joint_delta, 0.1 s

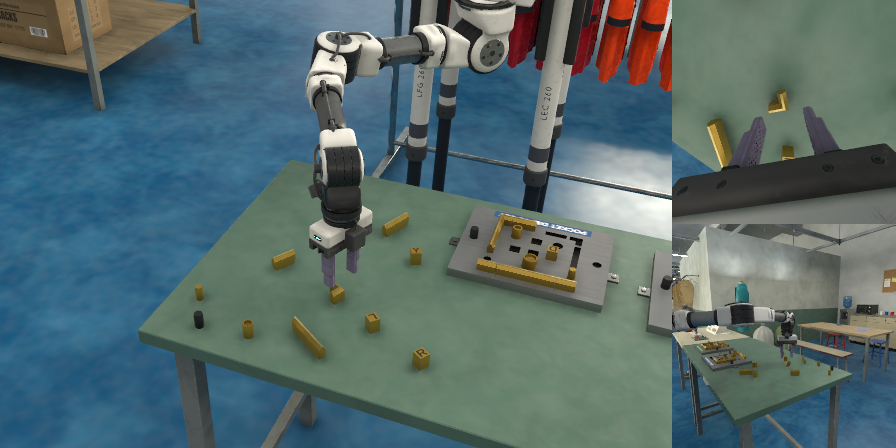R joints 45 96 -99 76 99 -84 -37, 844 -78 65, -1 0 -100, -92 38 1, 48. Torso joints 661. Base. Camera 1845 324 927, -76 -31 -57, -39 92 1

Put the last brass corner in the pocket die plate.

R500490496493489507493500 B500500500
